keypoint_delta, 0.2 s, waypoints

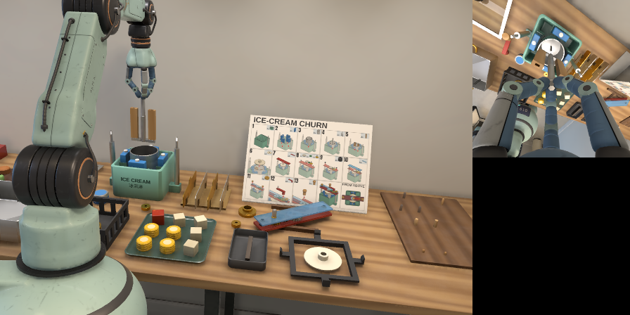R -286 339 1289, 0 100 0, 99 0 -14, 5, tips 0 -11 145, 10 6 146, -8 5 146. Base. Camera 679, 2 39 92, 100 -5 0

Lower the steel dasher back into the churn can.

R499516499485500503516500499t500522486i471483476m529483475 B500500500
